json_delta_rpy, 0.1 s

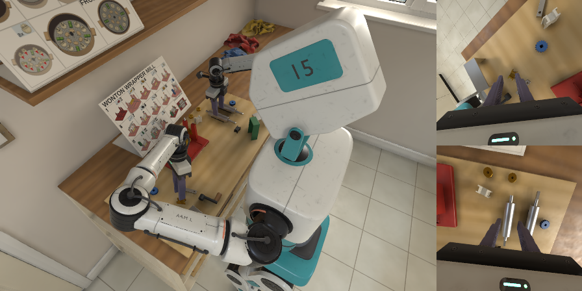R 514 -353 934, 0 -9 -100, -1 -100 9, 47. L 395 134 940, -12 28 -95, 86 -46 -24, 34. Base. Camera 32 453 1773, 33 -55 -77, -86 -52 0

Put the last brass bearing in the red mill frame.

{"left": {"position": {"x": -0.6, "y": 1.2, "z": -2.5}, "rotation": {"roll": -3.4, "pitch": -0.6, "yaw": -6.5}}}
